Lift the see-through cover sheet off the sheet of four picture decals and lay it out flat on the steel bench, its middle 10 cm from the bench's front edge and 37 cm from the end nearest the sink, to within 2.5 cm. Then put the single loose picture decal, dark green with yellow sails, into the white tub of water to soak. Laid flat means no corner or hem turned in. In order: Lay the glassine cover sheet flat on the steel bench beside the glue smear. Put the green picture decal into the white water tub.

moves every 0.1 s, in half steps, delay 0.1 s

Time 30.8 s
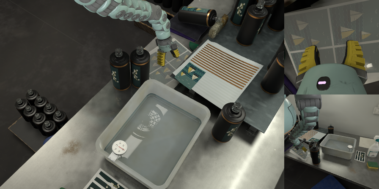C557 R533753467523592469421500439064e497676465

hold
hold
R500500500
R500502500500502500490
R500502502500502500490
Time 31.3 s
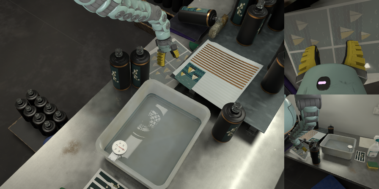C557 R533753467523592469421500439063e497675466

R498504502500500500490
R498506500500500500490
R498506500500500500490
R496506498500500500490
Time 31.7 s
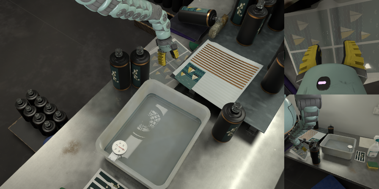C557 R533753467523592468420499440051e499674467

R494504498500500500490
R494504496500500500490
R496504498500500500490
R496504498500500500490
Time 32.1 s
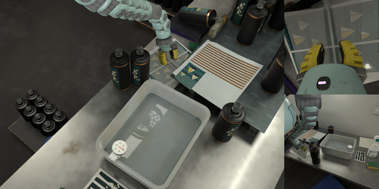C557 R533753467523592468420499440036e498675466

R496504498500500500490
R496504498500500500490
R498504500500500500490
R498504500500500500490
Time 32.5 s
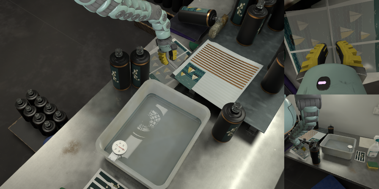C557 R533753467524592468420500440020e498675466

R498504500500500500491
R496504500500500500493
R496506500500500500495
hold
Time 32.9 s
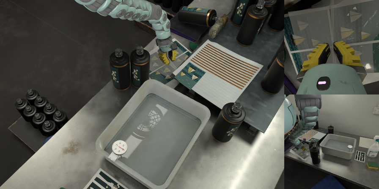C557 R533753467524592468420500440006e498675466

R496504498
hold
hold
hold
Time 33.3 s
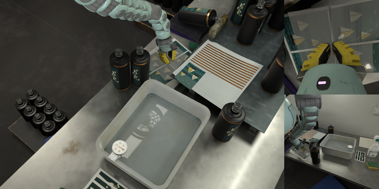C557 R533753467524592468420500440004e498675466

hold
hold
hold
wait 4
R496506500
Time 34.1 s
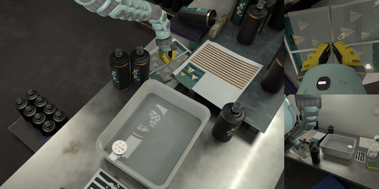C557 R533753467524592468420500440004e498675466

hold
R496504500
hold
hold
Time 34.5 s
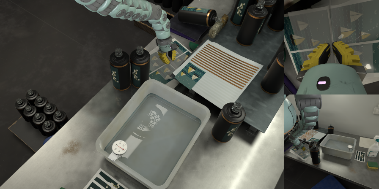C557 R533753467524592468420500440004e498675466

hold
hold
hold
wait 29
R496502500
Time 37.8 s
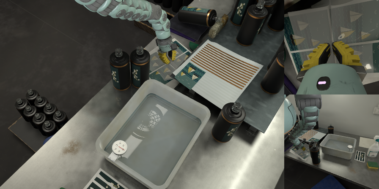C557 R533753467524592468420500440004e498675466

R496492500e498490498
R498474498e498474496
R500456498e490464494
R500452498e488464494
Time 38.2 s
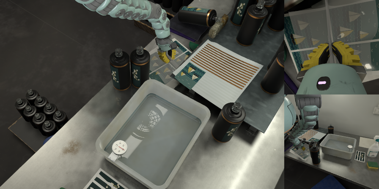C557 R533749467524592468420500440002e497671465

R498460500e492466498
R504460500e498462498
R500464500e502462500
R500466500e502464500
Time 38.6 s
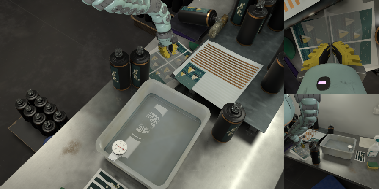C557 R533740467524592469420500440002e496664465

R500468500e500466500
R502470500e502466500
R500480500e512464506
Re512478508
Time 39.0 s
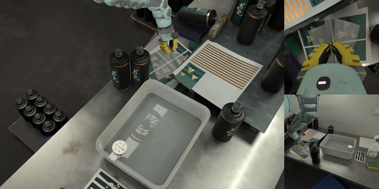C557 R533734467524592469420500440002e497657466

hold
hold
hold
hold
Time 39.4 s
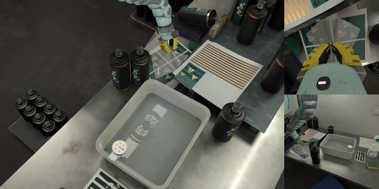C557 R533733467524592468420500440002e498655466

hold
hold
R490488516
R482474530
R484454534502498500500e452496514
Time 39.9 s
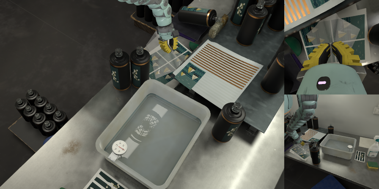C557 R531732469523592468420499440002e494656467

R494436522500496500500e454486518
R502420510500496498500
R504414504498494498500
R508408496498494500500
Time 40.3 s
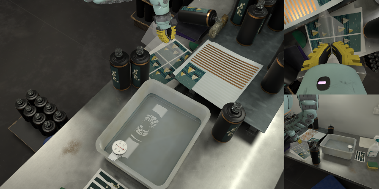C557 R530718474525592470422501437002e483652472

R514400490498492500495
R522396478496490500500
R530404460496488500500
R542418442498488500500
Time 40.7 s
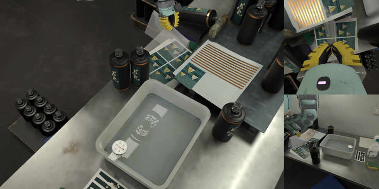C557 R534698470527592471426501432002e481642476

R548438424498488500500
R552456410498488498500
R552470404498486498500
R546478398498488498500
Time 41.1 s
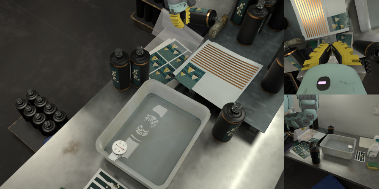C557 R544686455531591473433501426000e489637469

R534484392498490498500
R516488390500492498500
R498494390500494498500
R480498392e506546440
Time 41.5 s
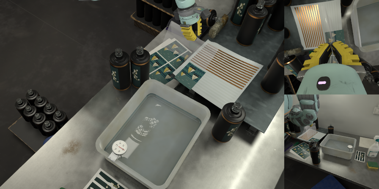C557 R551683433533591475438501422000e495636458

R464502394498498500500e496554440
R460496390e492544436
R454498388
R446510402
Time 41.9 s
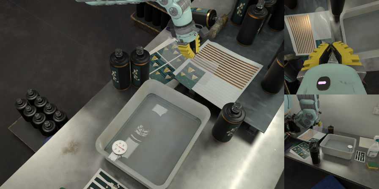C557 R544683410534591474439500421000e494644446

R444506402
R438504406
R430504412
R420508420e482502454
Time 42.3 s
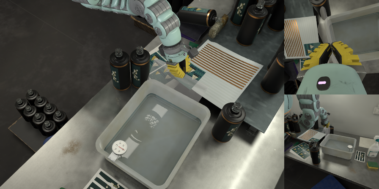C557 R532684390534591474439500421000e491647434

R414510428e486490464
R408508434e488482466
R404508440e484486462
R402508446e478496456
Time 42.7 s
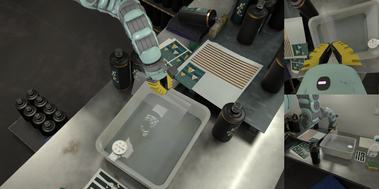C557 R514686375534591474438501421000e488644426

R400508448e476498450
R396508452e472498448
R394510460e464504450
R392514476e460506456
